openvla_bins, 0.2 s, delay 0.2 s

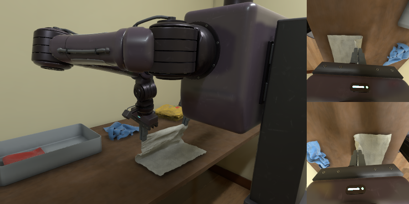R 159 104 1001, -25 92 29, 68 38 -62, 2. L -41 143 811, -6 88 46, -68 -38 63, 2. Base. Camera 1271, 2 -97 -25

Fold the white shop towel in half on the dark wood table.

139 144 121 131 126 133 2 138 145 120 133 127 132 3 128 128 128
